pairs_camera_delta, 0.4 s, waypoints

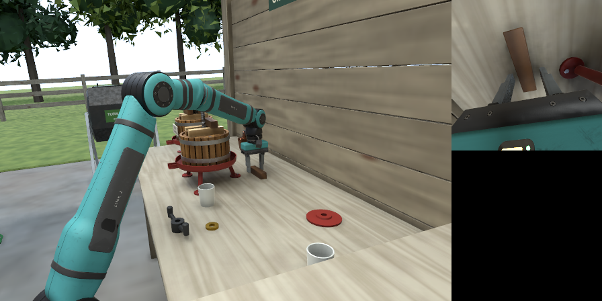R 130 80 1332, 5 96 26, -93 14 -33, 52. Camera 457, -5 -96 -26

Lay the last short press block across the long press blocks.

position x=-1 y=+1 z=+0 rotation rx=+0.1 ry=+0.0 rz=+0.0 grip=-40
